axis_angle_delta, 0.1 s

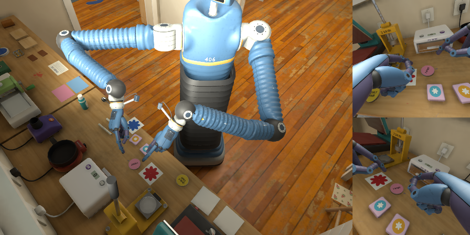R 570 -409 73, 26 40 -88, 89 -46 5, 0, tips 35 90 107, 30 119 142, 6 30 68, -9 29 62. L 618 -298 73, -11 -46 -88, -95 32 -5, 0, tips 34 -90 106, 30 -119 142, 6 -31 68, -9 -29 62. Camera 1165 -194 1008, -61 0 -80, 1 100 -1

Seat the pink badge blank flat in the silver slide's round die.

right position: 0.1 0.1 -1.0; thumb: 0.0 0.0 0.0; middle: 0.0 0.0 0.0; ring: 0.0 0.0 0.0
left position: 0.0 -0.2 -1.0; rotation: 0.05 0.79 -0.62 0.1; thumb: 0.0 0.0 0.0; index: 0.0 0.0 0.0; middle: 0.0 0.0 0.0; ring: 0.0 0.0 0.0
